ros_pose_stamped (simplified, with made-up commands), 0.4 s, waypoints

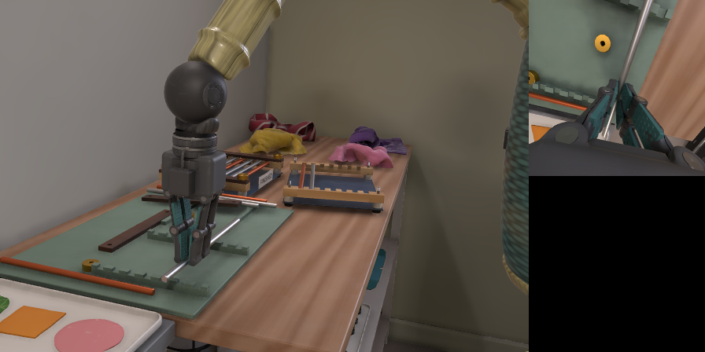R 587 253 62, 0 0 -100, -98 -17 0, 10. Base. Camera 147 862 366, 46 -86 -24, -88 -48 5
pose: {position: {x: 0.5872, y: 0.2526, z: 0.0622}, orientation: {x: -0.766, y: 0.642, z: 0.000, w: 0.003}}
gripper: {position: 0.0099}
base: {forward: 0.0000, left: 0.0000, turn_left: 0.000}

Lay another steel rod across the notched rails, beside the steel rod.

pose: {position: {x: 0.5902, y: 0.1828, z: 0.1071}, orientation: {x: -0.775, y: 0.632, z: -0.001, w: 0.001}}
gripper: {position: 0.0001}
